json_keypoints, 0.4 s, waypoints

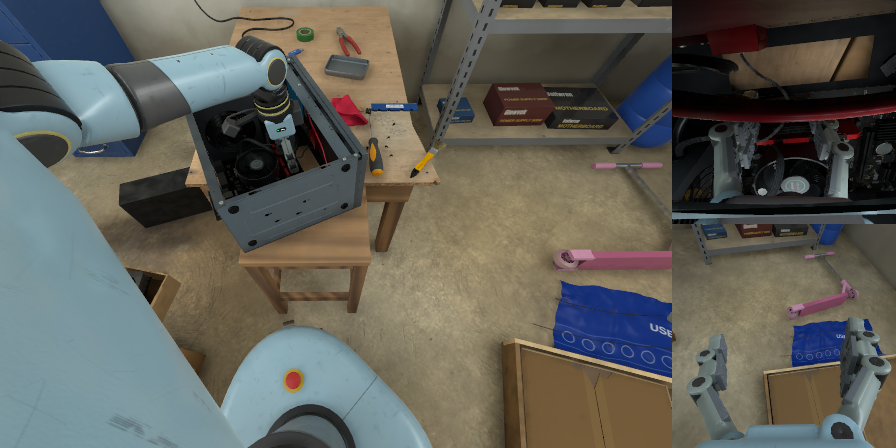R 526 -267 614, 83 21 -52, 36 -91 21, 104. L 386 450 490, 9 -1 -100, -47 -88 -3, 51. Camera 127 47 979, 36 36 -86, 70 -71 0
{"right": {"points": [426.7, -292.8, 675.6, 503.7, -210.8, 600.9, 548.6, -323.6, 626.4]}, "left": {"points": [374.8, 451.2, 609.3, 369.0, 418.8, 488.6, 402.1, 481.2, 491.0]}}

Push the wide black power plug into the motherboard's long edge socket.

{"right": {"points": [426.4, -292.9, 675.8, 503.5, -210.9, 601.1, 548.4, -323.7, 626.6]}, "left": {"points": [374.9, 451.4, 609.9, 371.1, 422.0, 489.4, 400.7, 478.0, 491.5]}}
